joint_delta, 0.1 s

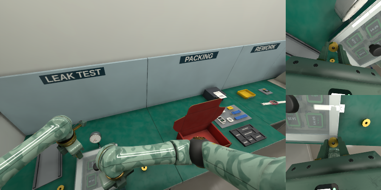R joints 43 11 -78 104 84 -124 -69, 301 10 93, 2 0 -100, 26 -97 0, 27. L joints 51 30 -63 85 89 -108 -154, 472 179 96, 0 0 -100, -83 -56 1, 26. Torso joints 429. Base. Camera 120 -27 678, 74 -25 -63, -32 -95 0

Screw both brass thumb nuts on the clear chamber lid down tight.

R482497522499497483772488 L501502499500501500419510 B500500500
